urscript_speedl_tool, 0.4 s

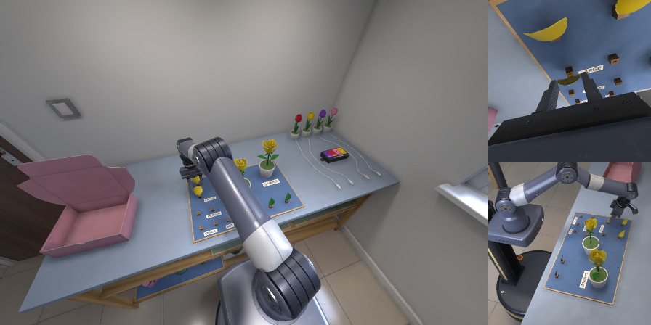R -239 682 502, 13 91 -39, 95 0 32, 44. Base. Camera 751, 0 71 71, 100 0 0

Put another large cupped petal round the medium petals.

speedl(in_tool([-0.009, 0.000, -0.021, 0.01, 0.01, -0.03]), a=5)
rq_move(162)
set_base([0.000, 0.000, 0.000])
